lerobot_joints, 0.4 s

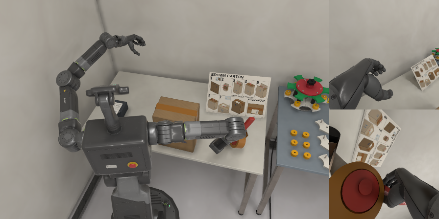R joints 51 93 -120 105 -41 -88 82, 231 -694 937, 10 -99 -13, 97 6 23, 16, tips 6 27 124, 23 56 124, 5 59 125, -12 62 122, -26 65 109. L joints 109 11 -77 62 96 -52 33, 578 -118 1342, 3 -52 -85, -84 45 -31, 58, tips 15 -11 125, 21 -83 125, 4 -83 125, -12 -84 121, -26 -82 111. Torso joints 362. Base. Camera -770 -258 2228, 69 2 -73, -5 -100 -7
{"right_j1.pos": 50.5, "right_j2.pos": 93.4, "right_j3.pos": -120.4, "right_j4.pos": 104.9, "right_j5.pos": -41.1, "right_j6.pos": -87.8, "right_j7.pos": 82.2, "right_grip.pos": 16, "right_thumb_x.pos": 5.9, "right_thumb_y.pos": 26.9, "right_thumb_z.pos": 123.7, "right_index_x.pos": 22.5, "right_index_y.pos": 55.9, "right_index_z.pos": 123.6, "right_middle_x.pos": 5.3, "right_middle_y.pos": 59.0, "right_middle_z.pos": 124.9, "right_ring_x.pos": -12.1, "right_ring_y.pos": 62.0, "right_ring_z.pos": 121.7, "right_little_x.pos": -26.2, "right_little_y.pos": 64.8, "right_little_z.pos": 108.5, "left_j1.pos": 108.8, "left_j2.pos": 10.6, "left_j3.pos": -77.0, "left_j4.pos": 62.5, "left_j5.pos": 95.6, "left_j6.pos": -52.2, "left_j7.pos": 33.5, "left_grip.pos": 60, "left_thumb_x.pos": 15.0, "left_thumb_y.pos": -10.6, "left_thumb_z.pos": 124.6, "left_index_x.pos": 20.9, "left_index_y.pos": -83.4, "left_index_z.pos": 125.3, "left_middle_x.pos": 4.4, "left_middle_y.pos": -83.0, "left_middle_z.pos": 125.0, "left_ring_x.pos": -12.4, "left_ring_y.pos": -83.8, "left_ring_z.pos": 121.2, "left_little_x.pos": -26.4, "left_little_y.pos": -82.5, "left_little_z.pos": 110.9, "t1.pos": 362.0, "forward.pos": 0.0, "left.pos": 0.0, "turn_left.pos": 0.0}

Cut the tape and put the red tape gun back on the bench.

{"right_j1.pos": 53.7, "right_j2.pos": 89.9, "right_j3.pos": -116.3, "right_j4.pos": 105.9, "right_j5.pos": -21.5, "right_j6.pos": -87.8, "right_j7.pos": 81.4, "right_grip.pos": 0, "right_thumb_x.pos": 8.7, "right_thumb_y.pos": 58.3, "right_thumb_z.pos": 112.4, "right_index_x.pos": 20.4, "right_index_y.pos": 42.0, "right_index_z.pos": 117.2, "right_middle_x.pos": 5.2, "right_middle_y.pos": 52.4, "right_middle_z.pos": 122.7, "right_ring_x.pos": -11.6, "right_ring_y.pos": 59.3, "right_ring_z.pos": 121.4, "right_little_x.pos": -26.5, "right_little_y.pos": 64.1, "right_little_z.pos": 108.8, "left_j1.pos": 108.8, "left_j2.pos": 10.7, "left_j3.pos": -77.0, "left_j4.pos": 62.5, "left_j5.pos": 95.6, "left_j6.pos": -52.2, "left_j7.pos": 33.5, "left_grip.pos": 60, "left_thumb_x.pos": 15.5, "left_thumb_y.pos": -11.0, "left_thumb_z.pos": 123.9, "left_index_x.pos": 20.8, "left_index_y.pos": -82.7, "left_index_z.pos": 125.3, "left_middle_x.pos": 4.4, "left_middle_y.pos": -83.2, "left_middle_z.pos": 125.0, "left_ring_x.pos": -12.8, "left_ring_y.pos": -83.4, "left_ring_z.pos": 121.1, "left_little_x.pos": -27.8, "left_little_y.pos": -86.2, "left_little_z.pos": 109.3, "t1.pos": 362.1, "forward.pos": 0.0, "left.pos": 0.0, "turn_left.pos": 0.0}
